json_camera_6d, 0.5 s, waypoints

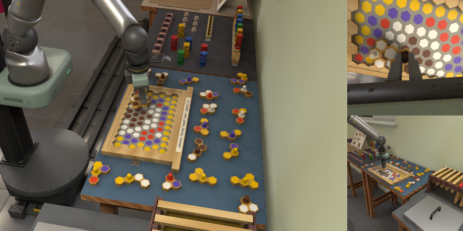R -102 -56 1113, 4 74 68, 15 66 -73, 11. Base. Camera 779, 6 -74 -67
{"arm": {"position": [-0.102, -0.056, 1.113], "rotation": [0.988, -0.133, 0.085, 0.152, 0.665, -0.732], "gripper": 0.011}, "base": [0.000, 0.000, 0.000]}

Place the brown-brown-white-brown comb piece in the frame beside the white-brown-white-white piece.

{"arm": {"position": [-0.103, -0.032, 1.135], "rotation": [0.987, -0.133, 0.086, 0.153, 0.665, -0.731], "gripper": 0.000}, "base": [0.000, 0.000, 0.000]}
